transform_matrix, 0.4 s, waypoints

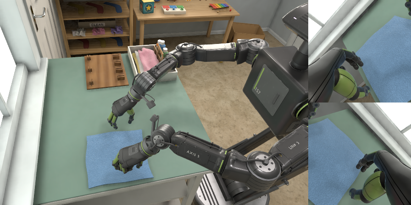R 676 -98 885, 1 0 -100, 98 18 1, 50, tips 15 14 124, 24 79 125, 6 79 125, -10 40 66, -22 39 60. L 681 113 888, 1 1 -100, -99 17 -1, 50, tips 15 -14 124, 24 -79 125, 7 -79 126, -10 -40 66, -21 -39 59. Base. Camera 756 572 1682, -22 -68 -70, -97 23 7
right matrix: -0.178 0.984 0.005 0.676 0.984 0.178 0.001 -0.098 0.000 0.006 -1.000 0.885; gripper: 0.050; thumb: 0.015 0.014 0.124; index: 0.024 0.079 0.125; middle: 0.006 0.079 0.125; ring: -0.010 0.040 0.066; little: -0.022 0.039 0.060
left matrix: -0.165 -0.986 0.014 0.681 -0.986 0.165 0.008 0.113 -0.010 -0.013 -1.000 0.888; gripper: 0.050; thumb: 0.015 -0.014 0.124; index: 0.024 -0.079 0.125; middle: 0.007 -0.079 0.126; ring: -0.010 -0.040 0.066; little: -0.021 -0.039 0.059
base: 0.000 0.000 0.000

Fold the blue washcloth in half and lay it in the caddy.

right matrix: -0.179 0.984 0.019 0.698 0.984 0.179 -0.004 -0.101 -0.007 0.018 -1.000 0.826; index: 0.023 0.079 0.125; middle: 0.006 0.078 0.125
left matrix: -0.166 -0.986 0.026 0.704 -0.986 0.166 0.011 0.110 -0.015 -0.024 -1.000 0.829
